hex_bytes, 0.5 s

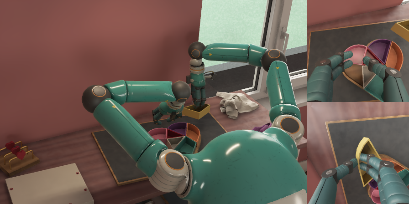R 232 1103 1803, 8 99 -12, 32 -14 -94, 0, tips 0 -7 144, 12 8 146, -12 8 146. L 91 1070 1629, -18 84 52, 97 7 22, 22, tips 0 20 145, 12 -19 146, -12 -19 146. Base. Camera 1211, 2 52 85, 100 -5 0

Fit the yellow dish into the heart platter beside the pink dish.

5D596F8208288A0354FFF8008008008008008008008008007B525284A8AE7F662FD3C800800800800800800800800800800800800
